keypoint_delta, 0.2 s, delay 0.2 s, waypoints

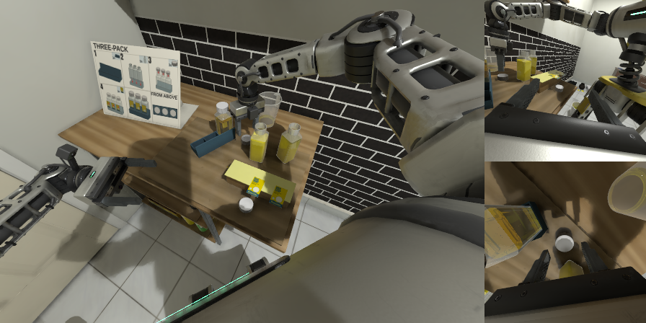R 18 423 489, 0 100 0, 87 0 49, 61. L -242 344 209, 100 0 -2, -2 0 -100, 95. Base. Head -24 52. Camera 499, 0 79 62, 100 0 0

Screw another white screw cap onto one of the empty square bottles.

R498537498499499500499499500 L500500501
